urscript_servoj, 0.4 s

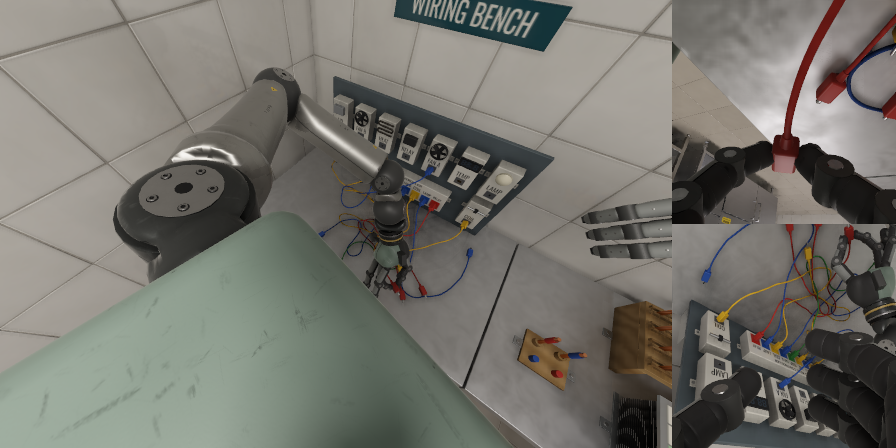R joints 131 41 -108 110 -58 36 23, 503 -74 1298, 5 45 -89, -87 46 18, 27, tips 0 -23 145, 23 21 146, 0 21 146, -23 21 146. L joints 81 52 -111 121 -47 4 -43, 354 104 947, -19 -48 -86, 96 -29 -5, 10, tips 0 15 144, 23 -78 145, 0 -12 146, -23 -81 144. Torso joints 859. Base. Camera 101 53 1572, 34 42 -84, 77 -64 0
servoj([2.2810, 0.7119, -1.8871, 1.9179, -1.0076, 0.6331, 0.3942]) # right
rq_move(201) # right
set_thumb([0.000, -0.023, 0.145]) # right
set_index([0.023, 0.021, 0.146]) # right
set_middle([0.000, 0.021, 0.146]) # right
set_ring([-0.023, 0.021, 0.146]) # right
servoj([1.4175, 0.9051, -1.9414, 2.1055, -0.8134, 0.0711, -0.7485]) # left
rq_move(235) # left
set_thumb([0.000, 0.015, 0.144]) # left
set_index([0.023, -0.078, 0.145]) # left
set_middle([0.000, -0.012, 0.146]) # left
set_ring([-0.023, -0.081, 0.144]) # left
set_torso([0.859])
set_base([0.000, 0.000, 0.0000])

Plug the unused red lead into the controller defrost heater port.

servoj([2.2802, 0.7098, -1.8882, 1.9147, -1.0077, 0.6335, 0.3926]) # right
set_thumb([0.000, -0.023, 0.144]) # right
set_index([0.023, 0.022, 0.146]) # right
set_middle([0.000, 0.022, 0.146]) # right
set_ring([-0.023, 0.022, 0.146]) # right
servoj([1.4236, 1.2688, -1.8608, 2.1709, -0.7570, 0.1244, -0.4711]) # left
rq_move(255) # left
set_thumb([0.000, -0.003, 0.136]) # left
set_index([0.023, -0.077, 0.145]) # left
set_middle([0.000, 0.018, 0.130]) # left
set_ring([-0.023, -0.078, 0.145]) # left
set_base([0.000, 0.000, -0.0003])
